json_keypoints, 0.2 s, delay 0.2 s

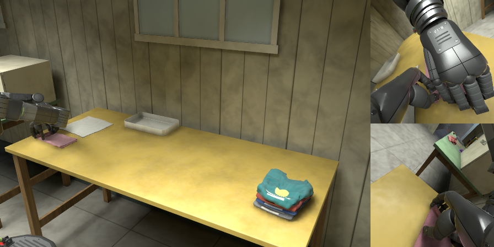R 426 142 21, 9 -8 -99, 3 100 -7, 53, tips 15 14 124, 21 81 124, 3 83 124, -13 78 121, -29 79 110. L 515 132 22, -8 -11 -99, -5 99 -11, 2, tips 17 -35 125, 22 -52 126, 9 -52 125, -12 -47 122, -28 -49 109. Base. Camera -737 -1605 905, 78 48 -39, 52 -86 -2
{"right": {"points": [415.9, 150.9, 139.7, 425.1, 105.1, 23.2, 427.5, 178.3, 17.8], "thumb": [15.2, 13.6, 124.5], "index": [21.0, 81.1, 124.4], "middle": [3.2, 83.1, 124.3], "ring": [-12.8, 78.2, 121.5], "little": [-28.6, 78.5, 109.8]}, "left": {"points": [525.2, 145.3, 141.0, 514.7, 142.5, 21.0, 515.8, 120.8, 23.4], "thumb": [16.9, -35.2, 124.7], "index": [21.8, -52.0, 126.2], "middle": [8.8, -52.1, 125.4], "ring": [-12.4, -47.1, 121.6], "little": [-27.6, -49.2, 109.5]}, "base": [0.0, 0.0, 0.000]}

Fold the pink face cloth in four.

{"right": {"points": [416.0, 157.1, 143.9, 425.4, 115.7, 27.1, 427.5, 180.1, 22.3], "thumb": [15.2, 26.7, 123.5], "index": [20.4, 79.3, 124.8], "middle": [3.7, 83.6, 124.9], "ring": [-12.8, 78.6, 121.2], "little": [-27.2, 80.8, 109.4]}, "left": {"points": [525.9, 144.0, 147.7, 515.5, 140.1, 27.8, 516.6, 120.3, 30.0], "thumb": [20.8, -78.4, 100.3], "index": [18.0, -25.2, 112.2], "middle": [5.2, -39.6, 119.0], "ring": [-12.3, -47.7, 122.0], "little": [-27.5, -49.2, 109.5]}}
